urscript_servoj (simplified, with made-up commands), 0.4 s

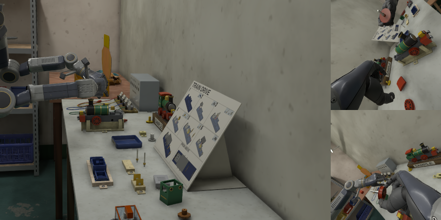R joints 43 28 -58 78 103 -60 2, 494 -5 218, -34 93 -17, 94 34 0, 21, tips 15 22 124, 15 71 125, 6 45 63, -10 43 56, -22 42 50. L joints 59 34 -65 84 72 -50 -75, 579 192 129, 50 -9 -86, -41 85 -33, 36, tips 15 -12 124, 15 -82 125, 6 -44 74, -10 -40 66, -22 -40 59. Torso joints 652. Base. Camera 323 -1799 517, 27 94 -22, 96 -27 5
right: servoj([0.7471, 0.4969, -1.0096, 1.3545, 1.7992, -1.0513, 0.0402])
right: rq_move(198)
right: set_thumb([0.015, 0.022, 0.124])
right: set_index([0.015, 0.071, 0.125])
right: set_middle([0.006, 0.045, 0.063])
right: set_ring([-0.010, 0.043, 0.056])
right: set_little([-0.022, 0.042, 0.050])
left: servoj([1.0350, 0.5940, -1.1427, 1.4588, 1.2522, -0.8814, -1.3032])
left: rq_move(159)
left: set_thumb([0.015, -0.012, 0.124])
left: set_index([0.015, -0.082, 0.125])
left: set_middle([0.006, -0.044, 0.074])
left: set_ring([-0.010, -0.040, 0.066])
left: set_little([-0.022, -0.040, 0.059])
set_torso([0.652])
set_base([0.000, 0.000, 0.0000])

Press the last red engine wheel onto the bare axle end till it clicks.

right: servoj([0.7477, 0.4969, -1.0100, 1.3552, 1.7986, -1.0516, 0.0417])
right: rq_move(239)
right: set_thumb([0.016, 0.033, 0.122])
right: set_index([0.016, 0.060, 0.123])
right: set_middle([0.006, 0.044, 0.063])
right: set_little([-0.021, 0.041, 0.051])
left: servoj([0.9224, 0.5287, -1.1722, 1.3768, 0.6388, -0.6784, -1.0137])
left: set_middle([0.007, -0.044, 0.074])
set_base([0.000, 0.000, -0.0001])
